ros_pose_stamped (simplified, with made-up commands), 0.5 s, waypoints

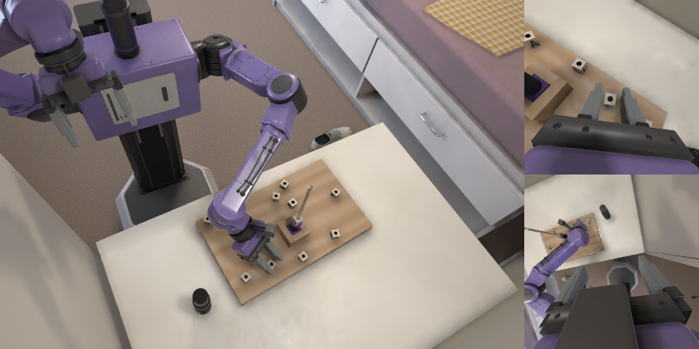R 428 -101 473, 38 10 -92, 2 -99 -10, 94. L 671 167 57, 61 38 -70, 53 -85 0, 34. Base. Camera 895 -52 1042, -42 27 -87, 41 91 8
right_pose: {position: {x: 0.4276, y: -0.1013, z: 0.4728}, orientation: {x: -0.980, y: 0.000, z: -0.194, w: 0.053}}
right_gripper: {position: 0.0940}
left_pose: {position: {x: 0.6709, y: 0.1669, z: 0.0572}, orientation: {x: -0.885, y: -0.254, z: -0.375, w: 0.109}}
left_gripper: {position: 0.0343}
base: {forward: 0.0000, left: 0.0000, turn_left: 0.000}

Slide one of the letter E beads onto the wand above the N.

right_pose: {position: {x: 0.4275, y: -0.1011, z: 0.4729}, orientation: {x: -0.980, y: 0.000, z: -0.194, w: 0.053}}
left_pose: {position: {x: 0.6709, y: 0.1671, z: 0.0465}, orientation: {x: -0.885, y: -0.254, z: -0.375, w: 0.109}}
